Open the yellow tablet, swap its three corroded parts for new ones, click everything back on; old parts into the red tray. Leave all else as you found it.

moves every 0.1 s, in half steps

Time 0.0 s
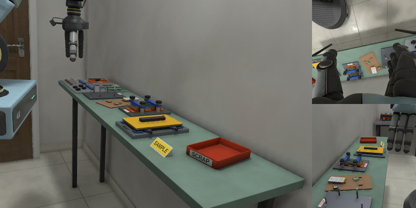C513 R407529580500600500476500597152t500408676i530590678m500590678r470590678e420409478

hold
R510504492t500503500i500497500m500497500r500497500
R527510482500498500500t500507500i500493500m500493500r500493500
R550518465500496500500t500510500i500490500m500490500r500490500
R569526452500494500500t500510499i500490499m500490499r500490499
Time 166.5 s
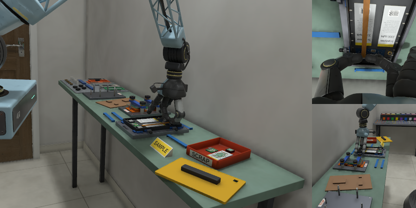C513 R520582520500600500451500587005t500484658i530624657m500513660r470624657e477434448

Rm500495500
Rt500500499m500498499
Rt500501498i500497503m500495497r500498502
Ri500495504r500496504
Rt500504498i500494505m500495498r500495505
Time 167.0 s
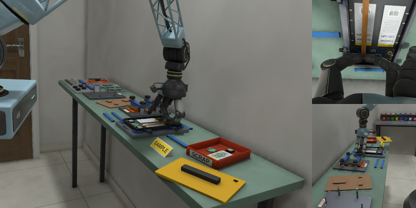C513 R520582520500600500451500587003t500484658i530622660m500510660r470623659e477434448

R500498500i500494505r500494505
R500492500t500505498i500492506m500494497r500494505
R498480500i500492506m500493496r500495504
R495466497t500506497i500493505m500492495r500496503
R493454495i500493504m500491495r500496503
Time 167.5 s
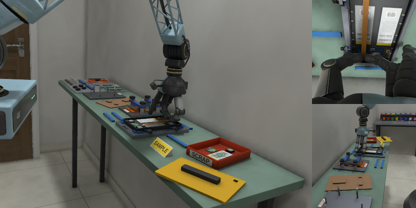C513 R520578520500600500451500587002t500485658i530611668m500511660r470614666e476431447

R491454496
R493460495i500494504m500490495r500496502
R495476497t500507496i500492504r500497502
Rr500497502
Ri500496502r500495503
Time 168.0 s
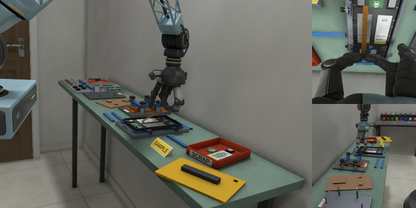C513 R518570519500600500451500587002t500485658i530599674m500511660r470609670e471427445

R500500500i500495502r500496502
hold
Rr500497502
R498500500r500495502
R486500509
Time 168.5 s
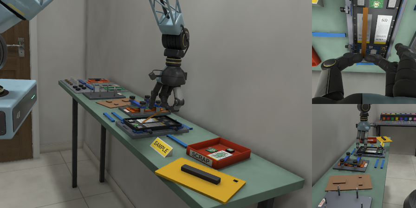C513 R518570519500600500451500587002t500485658i530595676m500511660r470602673e471427445

R471502517
R468514521r500496502
R477526517
R492538512
R504542507
